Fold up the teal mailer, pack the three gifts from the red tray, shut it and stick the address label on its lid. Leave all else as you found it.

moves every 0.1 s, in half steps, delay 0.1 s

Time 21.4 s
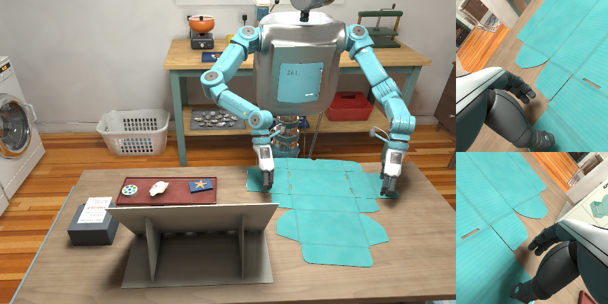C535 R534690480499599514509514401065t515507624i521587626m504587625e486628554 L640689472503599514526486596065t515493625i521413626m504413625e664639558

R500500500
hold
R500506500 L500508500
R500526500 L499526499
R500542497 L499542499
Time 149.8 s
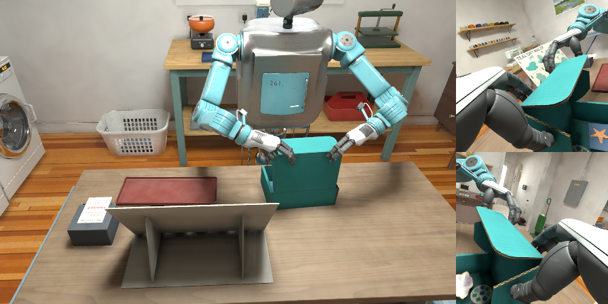C535 R543652461555582515571463440063t515507624i521586625m504585626e479648528 L587652466443582503557537574064t515493624i521415625m504415625e662641541

R497540555478474474500 L491540553472526521500
R494546550480474475500t500503500i500498500m500499500 L497546550474526522500
R493546540482474478500t500507500i500495500m500497500 L498546540478526518500t501497500i500501500
R494546530484472482500 L499546530479526513500
R495544523485472486500i500494500 L502544524482526510500i500502500
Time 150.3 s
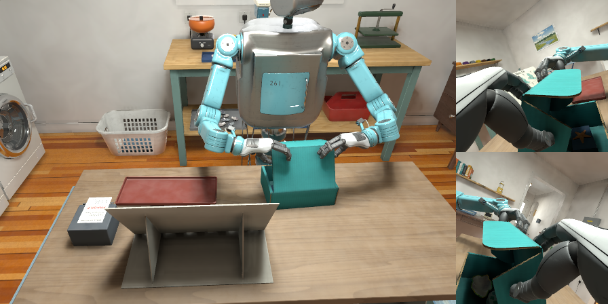C535 R543661473568572515571439465061t515509625i521585625m504584626e479658538 L585661477430572500563560549063t516492624i521414625m504415625e660653551

R493538516487476490500t499505499i500494500m500498499 L505538518485526507500t500497501
R489532509489478495500t499503499 L509532511489522503500
R483518503490482504500i500496500 L513518504491518495500t499498500
R482506499495486511500t499500500i500497500 L517506500495514487500t499498500
R489502497496492510500 L513500501498508490500t498499500
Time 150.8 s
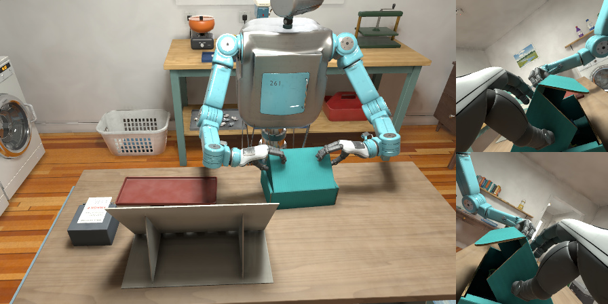C535 R540668476567571521574434486055t515512624i521583625m504581625e482657536 L587669481430571506569566529061t516490625i521415625m504415625e655656551

R496502499t500497501i500501500m500503501 L506500500t499501500
Rt501496500i500502500m500504501 Lt500502500
Ri500502500
hold
Ri500501500
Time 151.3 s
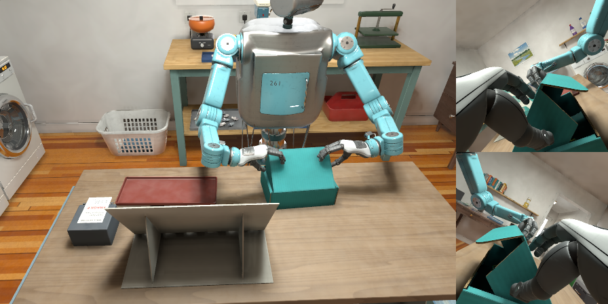C535 R539669476565573522576436489062t515508624i521586625m504585626e481655534 L588669481432573507572564527062t515491625i521415625m504415625e656654549

hold
R501500501 L499500499i500500501
hold
Ri501500500
Ri501499500
Li500500499
R494492494
R484474488
R484462491503510506500i500499500
R497462509509530517500
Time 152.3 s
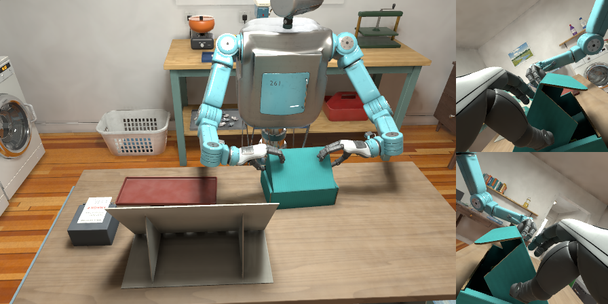C535 R537666475565573522576436489062t515508624i522586625m504585626e481654533 L588669481432573507572564527062t515491625i521414625m504415625e656654549

R509464528513546524500 Li500501500
R514458538515556525500
R518456539516562526500
R529462542518562528500
R542472540518562528500
